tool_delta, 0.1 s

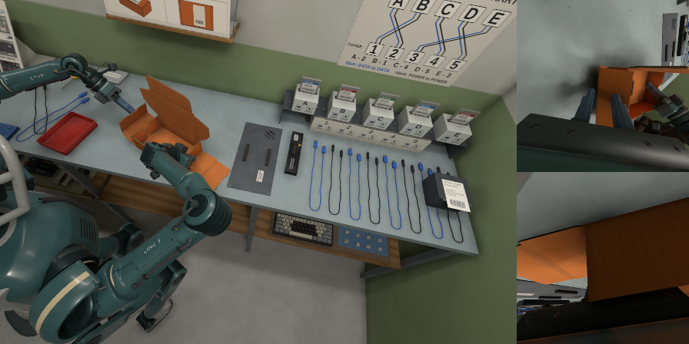R -192 758 504, 33 80 51, -84 -1 55, 3. L -431 692 664, 59 80 -13, 61 -55 -58, 30. Base. Camera 779, 7 86 51, 100 -8 0

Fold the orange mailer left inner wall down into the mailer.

R504498507500499500497 L504521524490508506530 B500500500
